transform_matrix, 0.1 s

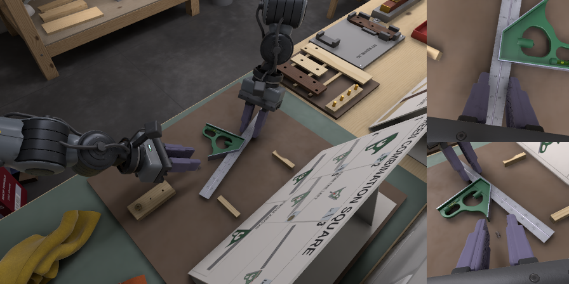R 519 -50 69, 28 79 -54, 94 -33 0, 25. L 528 137 28, 11 -42 -90, -96 -26 0, 25. Base. Camera 850 -277 622, -47 42 -78, 68 73 -1
right matrix: 0.177 0.944 0.278 0.519 0.514 -0.330 0.792 -0.050 0.839 0.003 -0.544 0.069; gripper: 0.025
left matrix: 0.238 -0.965 0.115 0.528 -0.868 -0.264 -0.421 0.137 0.436 0.000 -0.900 0.028; gripper: 0.025
base: 0.000 0.000 0.000

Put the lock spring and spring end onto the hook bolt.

right matrix: 0.074 0.991 0.113 0.521 0.530 -0.135 0.837 -0.053 0.845 -0.003 -0.535 0.067
left matrix: 0.237 -0.965 0.116 0.528 -0.866 -0.264 -0.424 0.137 0.439 0.000 -0.898 0.029; gripper: 0.000
